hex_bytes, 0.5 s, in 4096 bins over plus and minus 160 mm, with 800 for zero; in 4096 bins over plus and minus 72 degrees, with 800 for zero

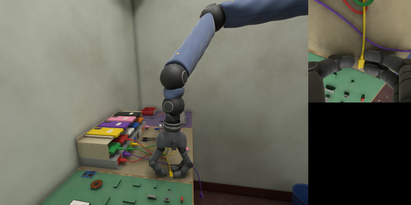R 37 396 487, -8 99 -7, 99 9 8, 17, tips 0 -20 159, 15 19 159, -15 19 160. Base. Camera 1200, -1 23 97, 100 5 0

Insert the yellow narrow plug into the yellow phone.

8008017FB800800800F308008448008007D08038007CB7FA800800800
